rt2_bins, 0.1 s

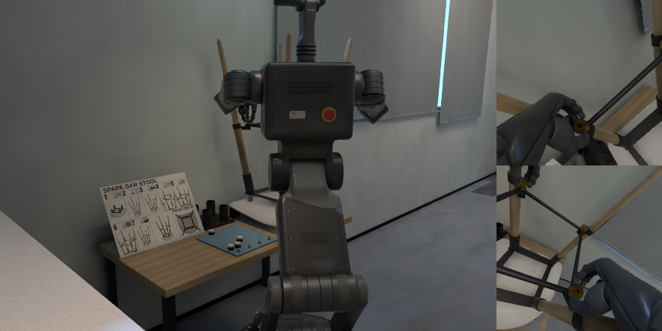R 654 -202 1047, -1 -4 -100, 90 43 -2, 25, tips 15 27 124, 24 66 125, 6 68 125, -10 40 65, -21 39 59. L 686 140 1047, 0 3 -100, -85 -52 -2, 26, tips 15 -27 124, 24 -67 125, 6 -68 125, -10 -40 65, -21 -39 59. Base. Camera -1428 279 1266, 98 -6 -21, -6 -100 0

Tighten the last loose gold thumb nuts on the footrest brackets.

0 127 128 128 128 128 90 236 129 136 125 127 125 127 128 126 126 128 128 127 128 128 127 128 129 128 128 129 90 237 129 117 125 127 132 127 128 131 127 128 128 126 128 128 127 128 128 128
